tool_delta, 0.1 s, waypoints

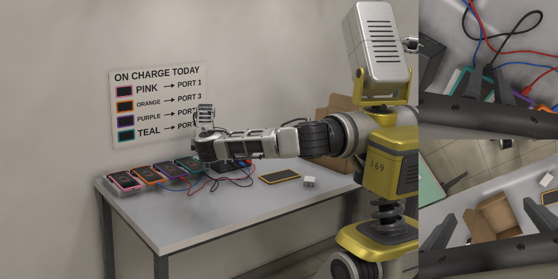R 635 379 1528, 0 100 0, -91 0 -42, 110. L -5 636 1502, 0 100 0, -61 0 -79, 19. Base. Camera 1518, 1 33 94, 100 -2 0

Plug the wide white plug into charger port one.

R500500500 L502501489500500457500 B500500500
